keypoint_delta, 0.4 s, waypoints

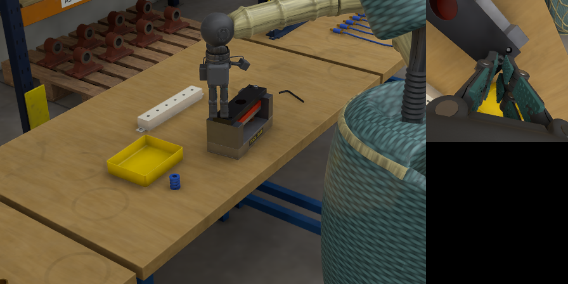R -8 911 1700, -1 100 0, -2 0 -100, 10. Base. Camera 1051, -1 51 86, 100 3 0

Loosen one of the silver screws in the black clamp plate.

R501501500501500490504500510 B500500500
